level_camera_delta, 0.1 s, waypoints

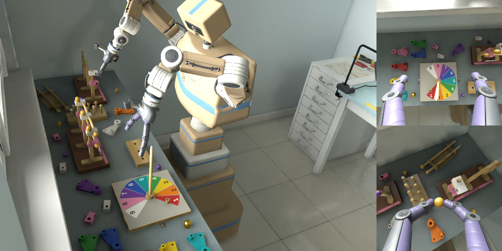R -370 835 1562, -48 87 5, 7 -2 100, 16, tips 0 -17 146, 0 16 146. L -117 738 925, -34 93 -16, -43 0 90, 126, tips 0 75 146, 0 -74 147. Base. Camera 1051, 5 58 81, 100 -9 0

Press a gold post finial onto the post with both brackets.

R457476543500527508485t500510496i500486495 L500500500500500499500 B500499500
